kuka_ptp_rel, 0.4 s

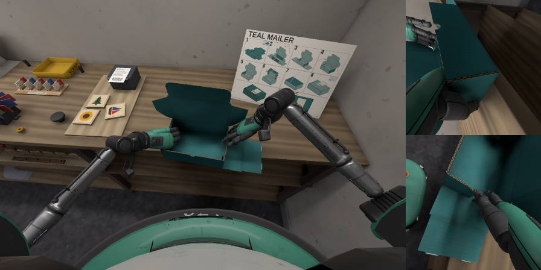R joints 19 37 -31 108 48 -90 -27, 382 -188 919, -17 -36 -92, 41 82 -40, 24, tips 55 104 74, 29 146 93, -7 141 113, -20 142 101, -39 121 87. L joints -2 34 -23 106 57 -41 -97, 447 132 881, 72 -1 -69, 8 99 7, 4, tips 14 -48 123, 21 -67 124, 4 -68 125, -12 -69 121, -27 -81 110. Torso joints 390. Base. Head -1 55. Camera 76 -4 1438, 57 -1 -82, -2 -100 0

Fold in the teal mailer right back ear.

R: PTP_REL {A1 1.73, A2 -6.18, A3 -4.59, A4 0.64, A5 -11.61, A6 -2.78, A7 15.73}
R: GRIP(29.3)
R: SET_index({index_x -0.9, index_y -1.3, index_z 1.9})
R: SET_middle({middle_x 5.8, middle_y 2.4, middle_z -2.4})
R: SET_ring({ring_x -0.4, ring_y 0.0, ring_z 0.9})
L: PTP_REL {A1 0.16, A2 -0.17, A3 -0.12, A4 -0.07, A5 -0.34, A6 -0.12, A7 0.23}
L: GRIP(0.0)
